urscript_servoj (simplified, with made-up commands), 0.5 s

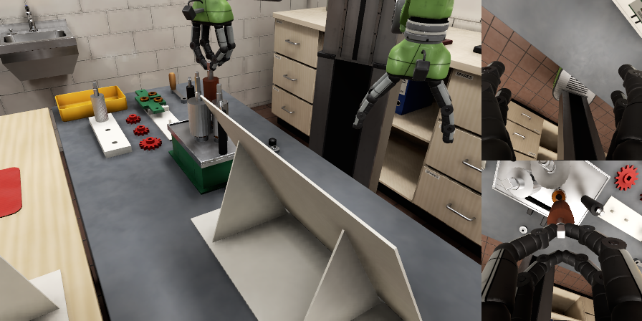R joints -12 -19 94 41 113 156 -155, 482 -111 1095, 0 0 -100, 17 -98 0, 2, tips 18 -10 146, 18 9 146, -18 5 145, -18 -4 145. L joints 20 -19 81 55 110 159 -162, 456 336 1060, 0 0 -100, 32 -95 0, 126, tips 18 74 147, 18 -74 147, -18 -74 147, -18 74 147. Torso joints 827. Base. Camera 1089 503 1345, -64 -56 -52, -65 76 -1
right: servoj([-0.2118, -0.3322, 1.6427, 0.7166, 1.9717, 2.7237, -2.7025])
right: rq_move(250)
right: set_thumb([0.018, -0.010, 0.146])
right: set_index([0.018, 0.009, 0.146])
right: set_middle([-0.018, 0.005, 0.145])
right: set_ring([-0.018, -0.004, 0.145])
left: servoj([0.3551, -0.3363, 1.4193, 0.9561, 1.9225, 2.7797, -2.8202])
left: rq_move(0)
left: set_thumb([0.018, 0.074, 0.147])
left: set_index([0.018, -0.074, 0.147])
left: set_middle([-0.018, -0.074, 0.147])
left: set_ring([-0.018, 0.074, 0.147])
set_torso([0.827])
set_base([0.000, 0.000, 0.0000])

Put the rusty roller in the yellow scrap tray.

right: servoj([-0.2056, -0.4523, 1.6654, 0.8550, 1.8204, 2.8917, -2.1583])
right: rq_move(255)
right: set_thumb([0.018, 0.020, 0.126])
right: set_index([0.018, -0.033, 0.114])
right: set_middle([-0.018, -0.034, 0.114])
right: set_ring([-0.018, 0.034, 0.114])
left: servoj([0.3551, -0.3414, 1.4331, 0.9460, 1.9265, 2.7750, -2.8168])
set_torso([0.825])
set_base([0.000, 0.000, 0.0001])
